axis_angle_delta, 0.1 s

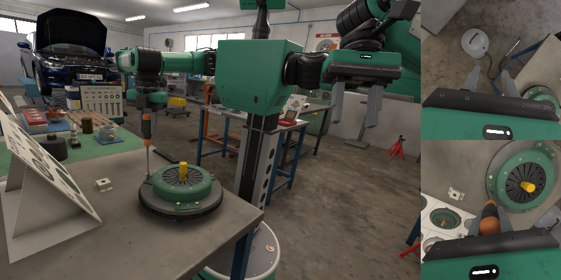R 579 -63 242, 0 -1 -100, -55 83 -1, 29. L 502 456 384, 43 21 -88, 42 -91 0, 45. Base. Camera 948 489 445, -74 -59 -33, -64 76 9

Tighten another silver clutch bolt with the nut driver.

right position: 0.0 0.0 -0.2; rotation: -0.47 -0.79 -0.40 0.3; gripper: 0.0
left position: 0.0 0.0 0.0
base: 0.0 0.0 0.0
